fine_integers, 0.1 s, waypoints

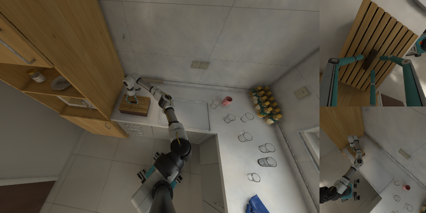R 682 -312 126, -1 7 -100, -58 81 6, 56, tips 0 -40 200, 27 15 199, -27 16 199. Base. Head -46 59. Camera 51 -58 1076, 36 -37 -86, -72 -70 0
68166,-31209,12625,-9589,29773,1089,5561,0,-3992,19955,2708,1548,19915,-2712,1602,19915,0,0,0,-7991,10263

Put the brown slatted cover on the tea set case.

68130,-31230,15629,-9603,29925,988,5420,0,-3727,19954,2748,1519,19907,-2799,1575,19900,7,27,1,-7981,10260
